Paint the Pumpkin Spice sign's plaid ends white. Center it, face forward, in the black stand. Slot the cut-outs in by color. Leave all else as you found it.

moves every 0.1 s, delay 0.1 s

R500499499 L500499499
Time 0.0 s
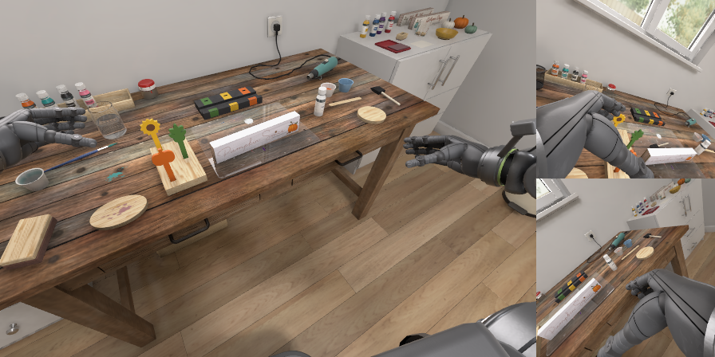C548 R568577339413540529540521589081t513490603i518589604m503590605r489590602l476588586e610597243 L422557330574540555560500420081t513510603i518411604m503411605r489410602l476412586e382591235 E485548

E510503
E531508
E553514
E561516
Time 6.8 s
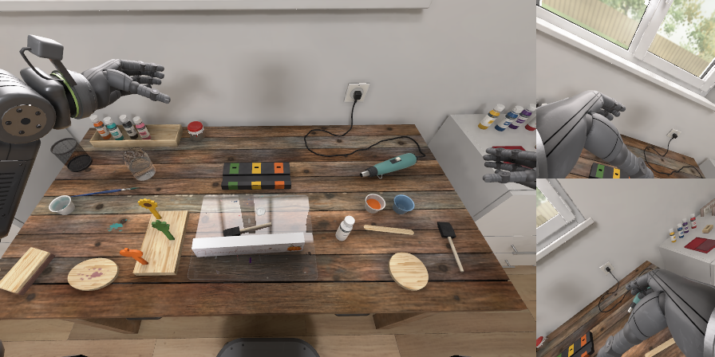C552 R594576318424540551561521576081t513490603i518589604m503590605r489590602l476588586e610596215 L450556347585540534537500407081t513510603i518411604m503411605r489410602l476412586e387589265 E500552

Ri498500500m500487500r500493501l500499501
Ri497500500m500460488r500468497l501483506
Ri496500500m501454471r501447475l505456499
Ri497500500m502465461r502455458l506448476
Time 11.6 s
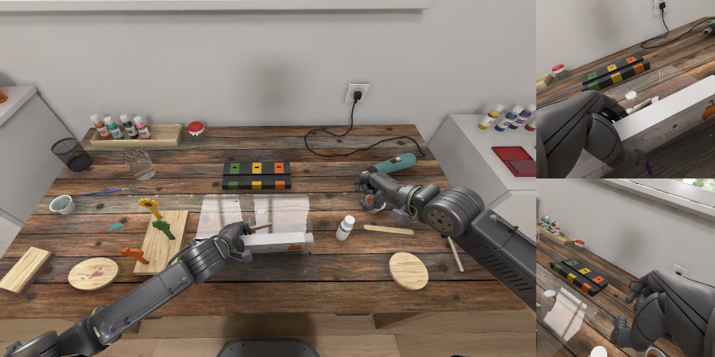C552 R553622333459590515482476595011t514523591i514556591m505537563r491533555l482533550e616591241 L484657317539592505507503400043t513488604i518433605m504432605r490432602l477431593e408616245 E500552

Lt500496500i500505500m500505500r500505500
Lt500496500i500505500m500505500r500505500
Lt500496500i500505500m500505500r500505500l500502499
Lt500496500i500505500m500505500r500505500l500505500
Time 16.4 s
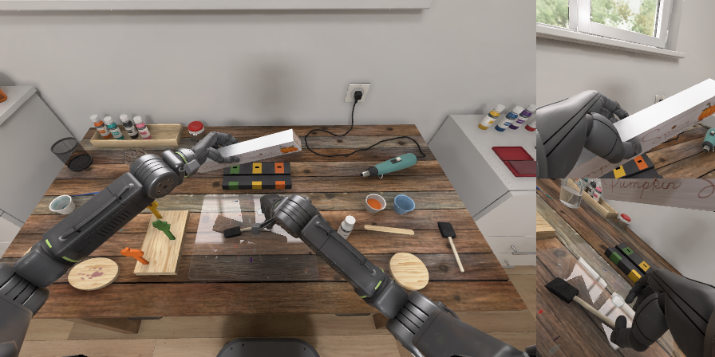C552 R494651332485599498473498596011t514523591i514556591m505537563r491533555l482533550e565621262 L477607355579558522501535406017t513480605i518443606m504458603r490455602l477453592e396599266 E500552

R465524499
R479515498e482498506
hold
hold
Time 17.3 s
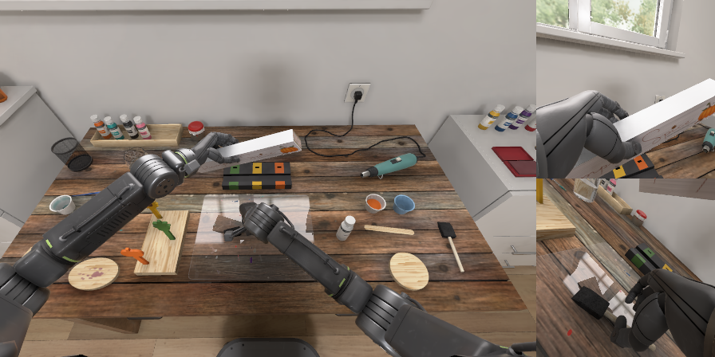C552 R481660332488599496472500596011t514523591i514556591m505537563r491533555l482533550e553621265 L477607355579558522501535406017t513480605i518443606m504458603r490455602l477453592e396599266 E500552

R502499499 L502498498
hold
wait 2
R501500499
R501508499
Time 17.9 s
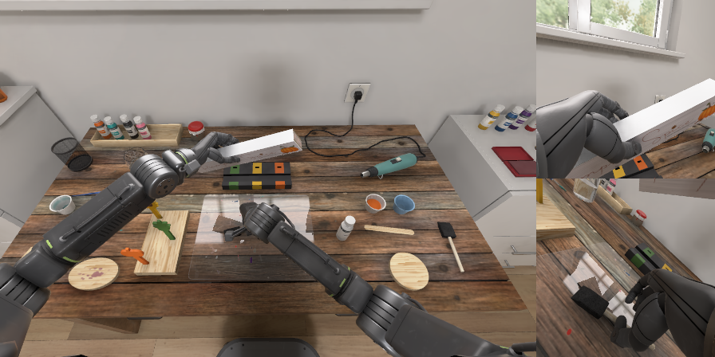C552 R481660332488599496472500596011t514523591i514556591m505537563r491533555l482533550e553621265 L478607355579558522501535406017t513480605i518443606m504458603r490455602l477453592e396599266 E500552

R501516498
R501521498
R501521498
R501517499
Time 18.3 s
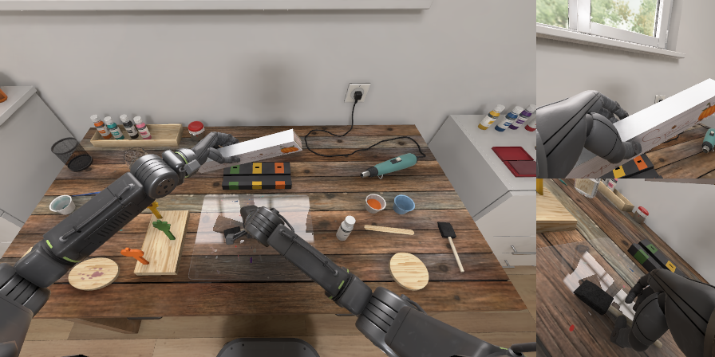C552 R481665332488599496472500596011t514523591i514556591m505537563r491533555l482533550e553621264 L478607355579558522501535406017t513480605i518443606m504458603r490455602l477453592e396599266 E500552

R501512499
Lt502486496l499501500
hold
hold
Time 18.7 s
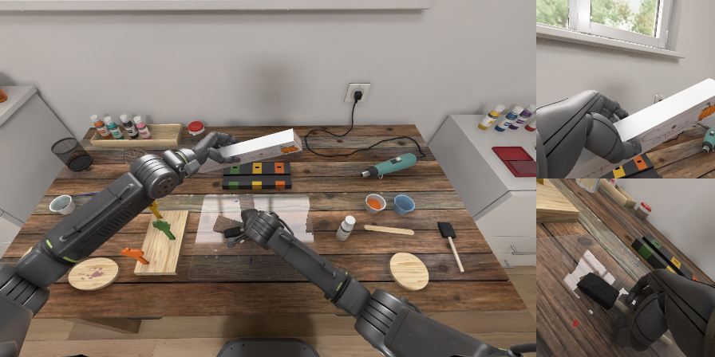C552 R482669332488599496472500596011t514523591i514556591m505537563r491533555l482533550e553622263 L478607355579558522501535406017t513480605i518443606m504458603r490455602l476453592e396599266 E500552

Rt500503500i500497500
Rt500505500i500495500
R501500499500501500500
Ri500495500
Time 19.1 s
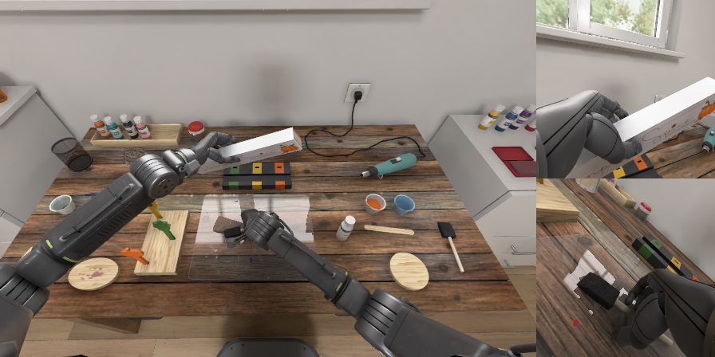C552 R482669332488599496472500596006t514526591i515553592m505537563r491533555l482533550e553622263 L478607355579558522501535406016t514480604i518443606m504458603r490455602l476454592e396599266 E500552

Ri500495500 Lt500486497l501500499
Rt500501500i500495500
Rt500502500i500495500
Rt500503500i500495500
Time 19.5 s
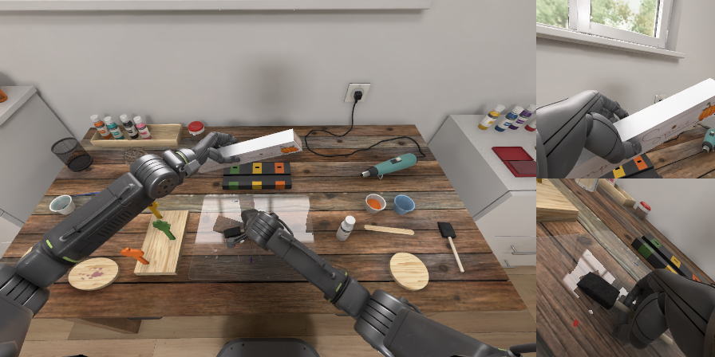C552 R482669332488599496473500596002t514528591i515548592m505537563r491533555l482533550e552622263 L478607355579558522501535406016t513480605i518443606m504458603r490455602l477453591e396599266 E500552

Rt500500499i500499499
Rt501502498i501497498m500500498r500501499l500500499
Rt501504497i501496497m500500497r500500497l500500498
Rl501500498
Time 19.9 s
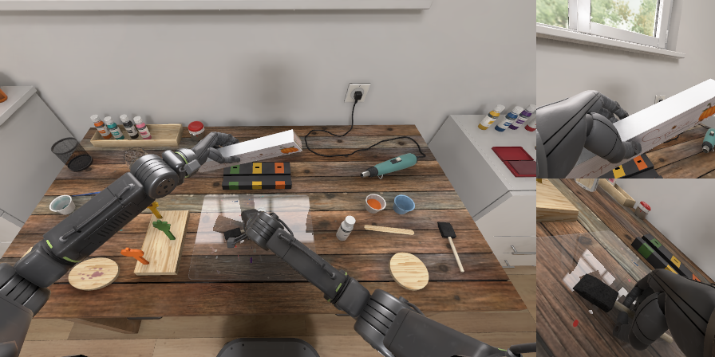C552 R482669332488599496473500596001t515528590i516546592m505537562r491534555l482533550e552622263 L478607355579558522501535406016t513479605i518443606m504458603r490455602l477453591e396599266 E500552

Rt501505498i501495498m500500497r500500498l501500498
Rm500500497r500500498l501500498
Rt500505499r500500498
Rm500500497r500500498l500500498
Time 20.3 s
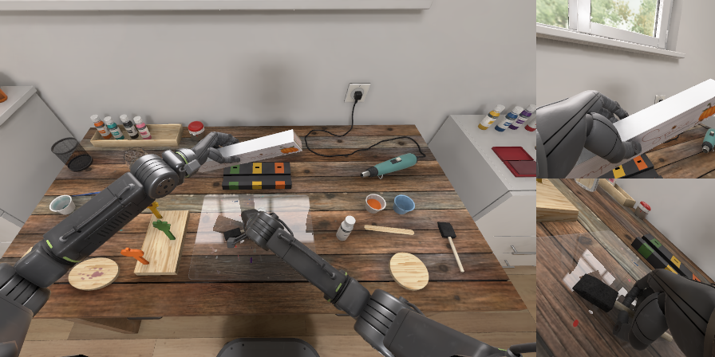C552 R482669332488599496473500596000t515529590i516546592m505537558r492534552l482533547e552622263 L478607355579558522501535406016t513479605i518443606m504458603r490455602l477453591e396599266 E500552

hold
Rt501505498m500500497r500500498l500500498
R501495500
R502489500501499499500
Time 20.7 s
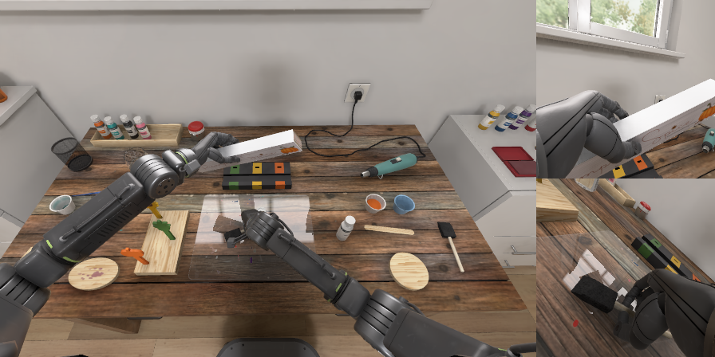C552 R482669332488599496473500596000t514529590i516546592m505537555r492533550l482533545e552622263 L478607355579558522501535406016t513479605i518443606m504458603r490455602l477453591e396599266 E500552

R506483505502498496500m500501498r500501498l500501499
R513479513504496491500
R519477521506494487500
R524478526507493484500
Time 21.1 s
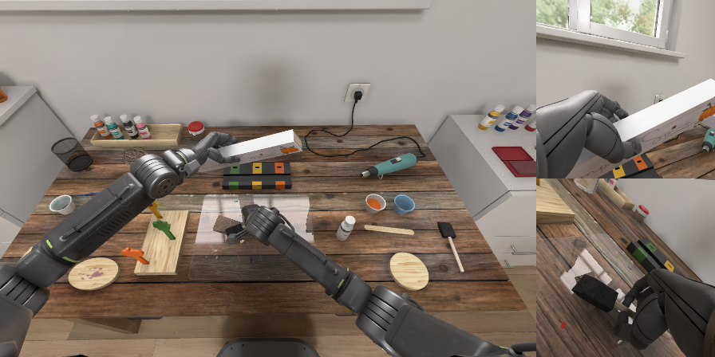C552 R484664334494600499471499596000t514529590i516546592m505538553r492534548l482534544e553621265 L478607355579558522501535406016t513479605i518443606m504458603r490455602l477453591e396599266 E500552

R527483528507493483500r500501499l500501499
R528488529507493483500
R528493530508493483500
R529497530508493483500
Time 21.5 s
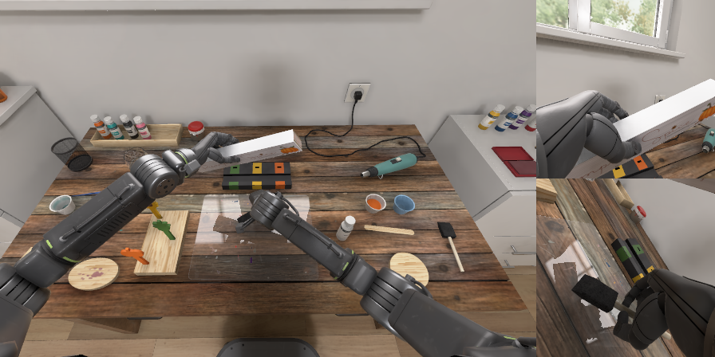C552 R492659344512599507463498593000t514529590i516546592m505538552r492535547l482535543e556618272 L478607355579558522501535406016t513479605i518443606m504458603r490455602l477453591e396599266 E500552

R529499530507493484500
R529500530507493484500
R524503524506494487500
R516507515
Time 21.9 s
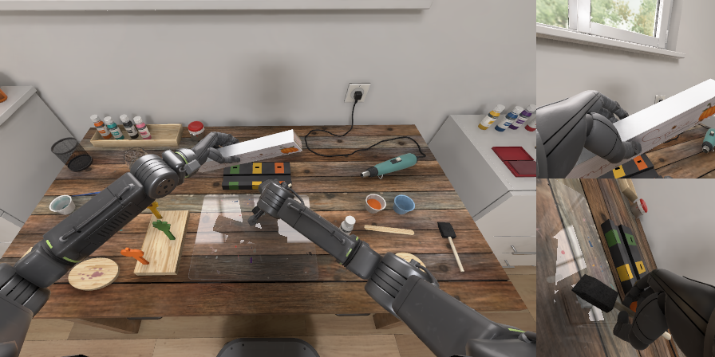C552 R502659354529594517455498589000t514529590i516546592m505538552r492535547l482535543e558614277 L478607355579558522501535406016t513479605i518443606m504458603r490455602l477453591e396599266 E500552

R507512506502498496500
R502514501
R500513499
R499508498
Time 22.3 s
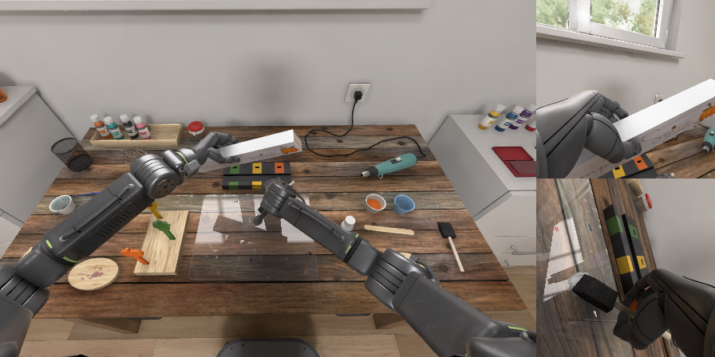C552 R505663357533592520453498588000t514529590i516546592m505538552r492535547l482535543e558613279 L478607355579558522501535406016t513479605i518443606m504458603r490455602l477453591e396599266 E500552

R498504497
R497501497
R497500497
hold
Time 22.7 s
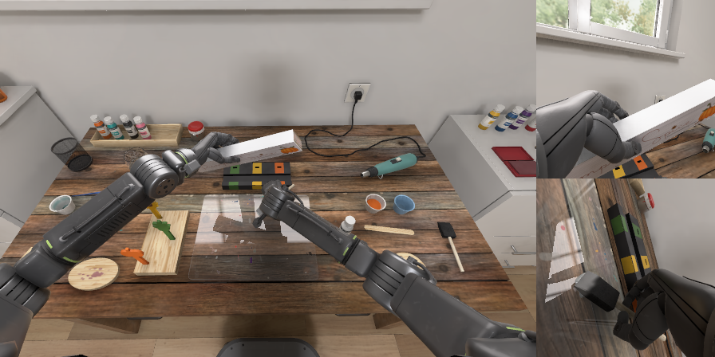C552 R504664357533592520453498588000t514529590i516546592m505538552r492535547l482535543e557613278 L478607355579558522501535406016t513479605i518443606m504458603r490455602l477453591e396599266 E500552

hold
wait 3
R500500499
hold
R500501498
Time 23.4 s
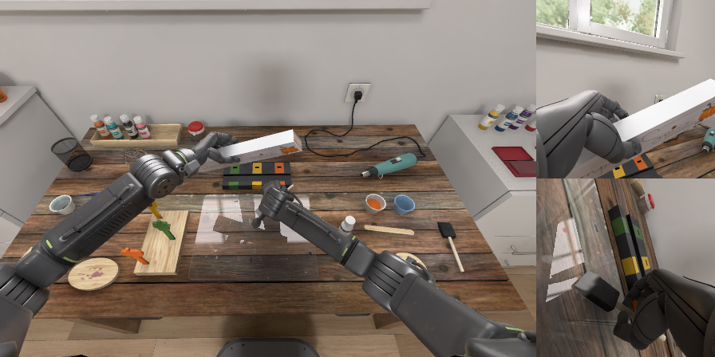C552 R503664356533592520453498588000t514529590i516546592m505538552r492535547l482535543e557613278 L478607355579558522501535406016t513479605i518443606m504458603r490455602l477453591e396599266 E500552

hold
R501498498e502498504
R503486499
R506472499500500501500
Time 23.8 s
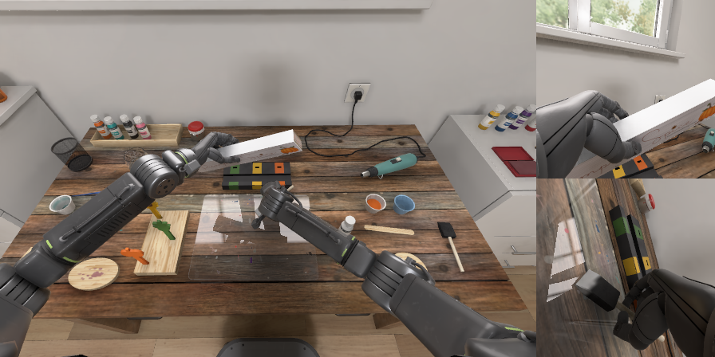C552 R503665356533592520453498588000t514529590i516546592m505538552r492535547l482535543e557613278 L478607355579558522501535406016t513479605i518443606m504458603r490455602l477453591e396599266 E500552

R510463499499500503500
R514460498499501505500t502505498i500495497r500501500
R518461498499501510500
R521462498499502514500
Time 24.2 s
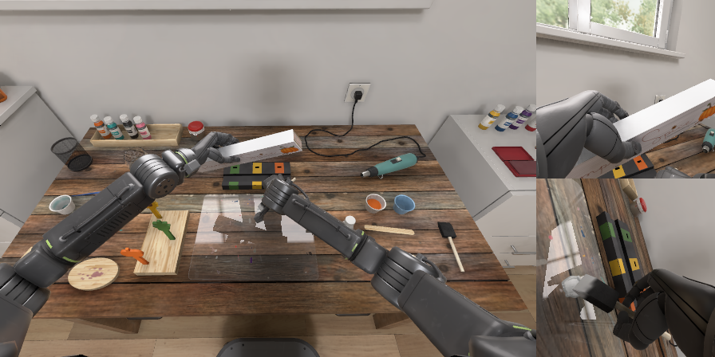C552 R506655356531593519453498588000t515529590i516546592m505538552r492535547l482535543e562612279 L478607355579558522501535406016t513479605i518443606m504458603r490455602l477453591e396599266 E500552

R524465497499503517500
R525466497499503519500
R525467497499503519500
R525468497499503519500
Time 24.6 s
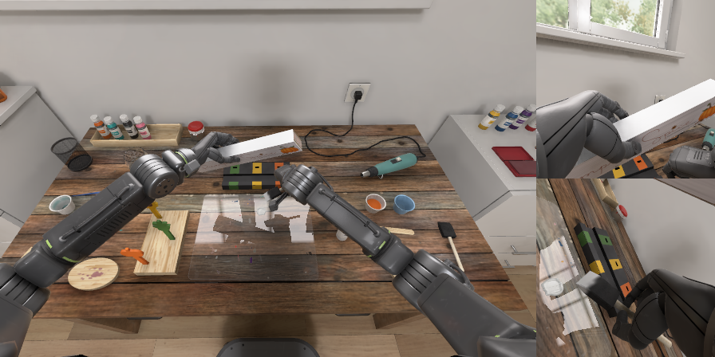C552 R512644355515597517456491590000t516529590i516546592m505538552r492536547l482535543e572611277 L478607355579558522501535406016t513479605i518443606m504458603r490455602l477453591e396599266 E500552

R525468497499503520500 Lt502486496i499511497l500499501
R525468497499503520500
R525469497499503520500
R525468497499503520500e529490489 Ll500502499
